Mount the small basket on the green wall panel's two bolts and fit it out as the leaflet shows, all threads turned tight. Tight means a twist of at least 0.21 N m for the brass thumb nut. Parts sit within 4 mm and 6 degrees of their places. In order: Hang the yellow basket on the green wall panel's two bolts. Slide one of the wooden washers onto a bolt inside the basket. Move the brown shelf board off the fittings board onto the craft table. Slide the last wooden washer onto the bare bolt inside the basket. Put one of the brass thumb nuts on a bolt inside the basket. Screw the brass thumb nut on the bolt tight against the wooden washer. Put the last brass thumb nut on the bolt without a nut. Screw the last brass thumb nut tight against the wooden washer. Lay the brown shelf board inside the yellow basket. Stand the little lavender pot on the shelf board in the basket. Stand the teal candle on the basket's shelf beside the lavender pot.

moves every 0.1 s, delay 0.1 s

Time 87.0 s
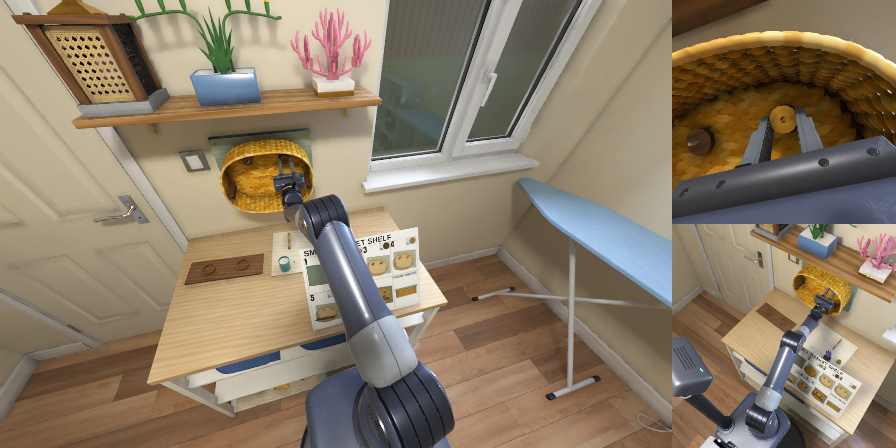C543 R452601456477457587597499525029e496578341 E486543

R501498499
R500498500
R500499501
R500499502
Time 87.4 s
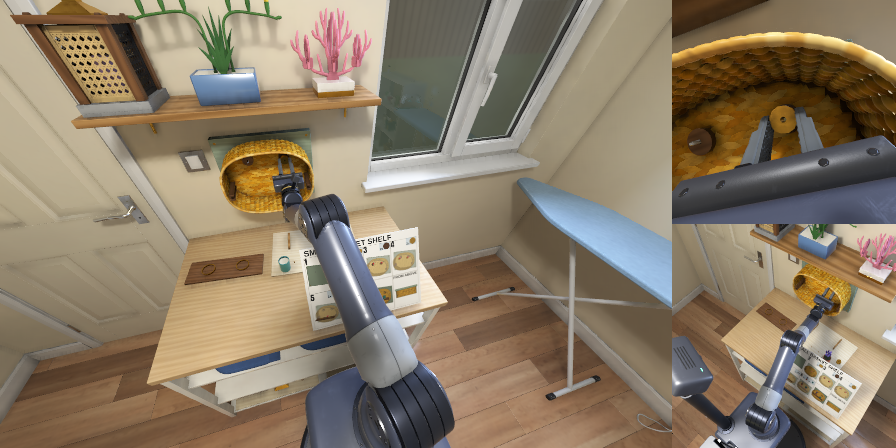C543 R452601456477457587597499525029e496578341 E486543

R501499503
R501498504
hold
hold
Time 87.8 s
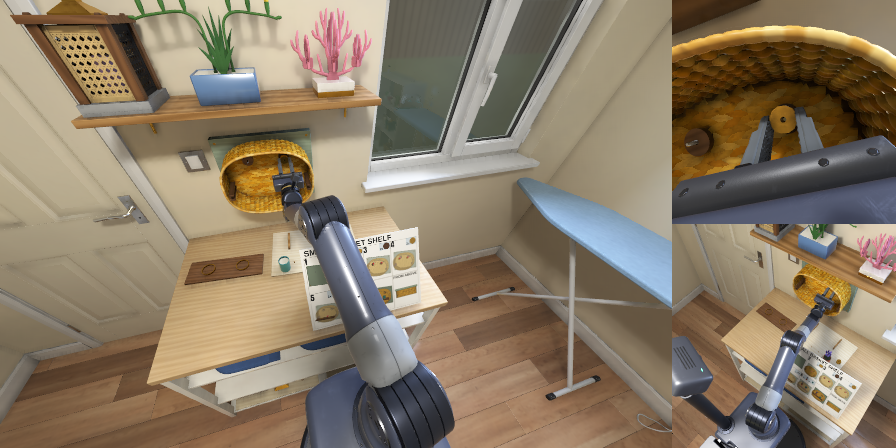C543 R451601457477457587597499525029e496579342 E486543

R501498499
hold
hold
hold
